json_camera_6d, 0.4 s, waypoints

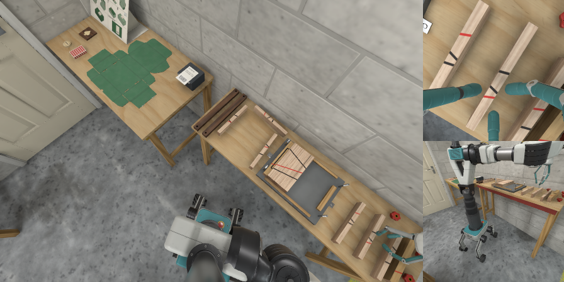R 670 378 763, -5 32 95, 74 65 -18, 35, tips 0 -24 199, 20 12 199, -21 12 200. Base. Head 20 69. Camera 1782, -1 -37 -93
{"arm": {"position": [0.670, 0.378, 0.763], "rotation": [0.669, -0.692, 0.271, 0.741, 0.648, -0.177], "gripper": 0.035, "thumb": [0.000, -0.024, 0.199], "index": [0.020, 0.012, 0.199], "middle": [-0.021, 0.012, 0.200]}, "base": [0.000, 0.000, 0.000], "head": [0.342, 1.196]}

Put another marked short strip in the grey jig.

{"arm": {"position": [0.736, 0.449, 0.761], "rotation": [0.666, -0.695, 0.269, 0.745, 0.618, -0.249], "gripper": 0.035, "thumb": [0.000, -0.024, 0.199], "index": [0.020, 0.013, 0.199], "middle": [-0.021, 0.012, 0.200]}, "base": [0.000, 0.000, 0.000], "head": [0.342, 1.197]}
